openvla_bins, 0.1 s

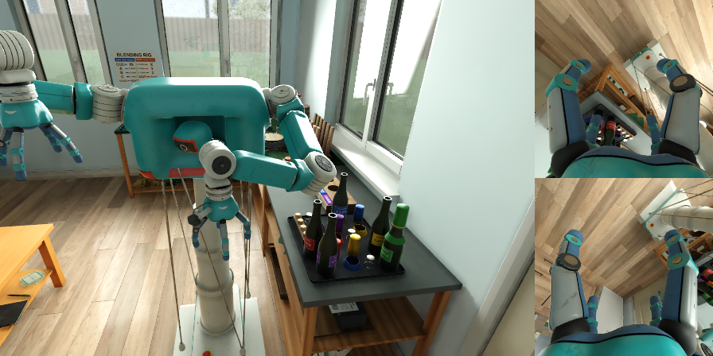R -484 -39 620, -2 90 44, 99 -5 15, 126, tips 0 -73 123, 72 0 123, 0 72 123, -72 0 123. L -112 152 719, -1 90 44, -97 10 -24, 111, tips 0 62 123, 62 0 124, 0 -62 124, -62 0 124. Base. Camera 793, 2 -90 -44

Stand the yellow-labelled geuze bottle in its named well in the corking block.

128 128 128 128 128 128 255 128 128 128 128 128 128 128 128 128 128 128 128 145 128 131 128 116 122 194 128 128 128 124 128 128 128 132 128 132 128 128 128 128 128
